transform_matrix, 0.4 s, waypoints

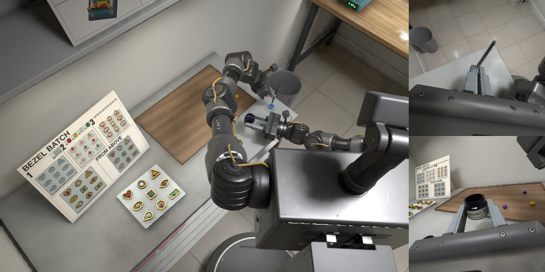R 540 139 88, 26 97 0, 97 -26 0, 42. L 676 36 100, 11 -63 -77, -98 -17 0, 5. Base. Camera -265 350 1267, 52 -2 -86, 4 -100 4
right matrix: 0.000 0.966 0.260 0.540 0.000 -0.260 0.966 0.139 1.000 0.000 0.000 0.088; gripper: 0.042
left matrix: 0.134 -0.985 0.109 0.676 -0.756 -0.173 -0.631 0.036 0.641 0.002 -0.768 0.100; gripper: 0.005
base: 0.000 0.000 0.000

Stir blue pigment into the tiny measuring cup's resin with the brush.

right matrix: -0.001 0.966 0.260 0.539 0.001 -0.260 0.966 0.139 1.000 0.001 0.000 0.088; gripper: 0.033
left matrix: 0.133 -0.985 0.108 0.677 -0.754 -0.172 -0.634 0.028 0.643 0.003 -0.766 0.100; gripper: 0.000
